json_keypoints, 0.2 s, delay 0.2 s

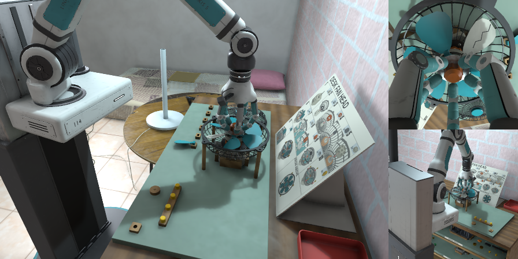R 548 203 146, 0 0 -100, -43 90 0, 39, tips 0 -27 146, 26 -8 147, 16 22 146, -16 22 147, -26 -9 146. Base. Camera 731 -505 567, -35 78 -52, 91 41 0
{"arm": {"points": [548.6, 203.5, 266.4, 560.8, 176.8, 146.3, 535.8, 230.1, 146.4], "thumb": [0.0, -27.1, 146.3], "index": [25.5, -8.5, 147.0], "middle": [16.1, 22.4, 146.2], "ring": [-16.3, 22.2, 146.8], "little": [-25.8, -8.6, 146.4]}, "base": [0.0, 0.0, 0.000]}

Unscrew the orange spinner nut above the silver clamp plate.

{"arm": {"points": [548.8, 202.9, 266.3, 537.0, 176.1, 146.3, 559.9, 229.7, 146.2], "thumb": [0.0, -27.6, 146.7], "index": [25.7, -8.6, 147.0], "middle": [16.1, 21.4, 146.2], "ring": [-16.0, 21.8, 147.0], "little": [-25.9, -8.7, 146.8]}, "base": [-0.1, 0.2, 0.000]}
